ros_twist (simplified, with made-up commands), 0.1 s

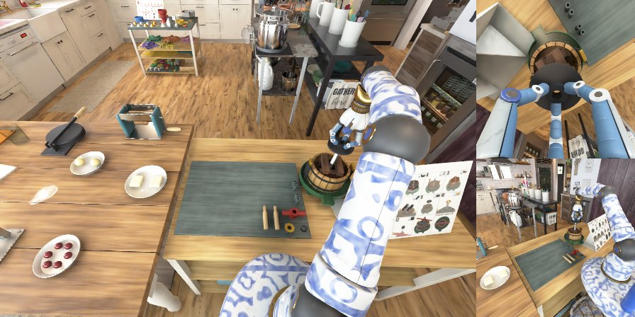R 596 -235 268, 0 0 -100, 93 37 0, 27, tips 0 -20 146, 20 12 146, -18 11 146. Base. Camera 20 152 795, 68 1 -74, 2 -100 0

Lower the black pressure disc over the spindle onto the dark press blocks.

twist: {linear: {x: -0.015, y: -0.002, z: -0.069}, angular: {x: 0.00, y: 0.00, z: 0.00}}
gripper: {position: 0.012}
thumb: {thumb_x: 0.000, thumb_y: 0.000, thumb_z: 0.000}
index: {index_x: -0.007, index_y: 0.003, index_z: -0.010}
middle: {middle_x: 0.004, middle_y: 0.017, middle_z: 0.010}
cmd_vel: {linear: {x: 0.000, y: 0.000}, angular: {z: 0.00}}
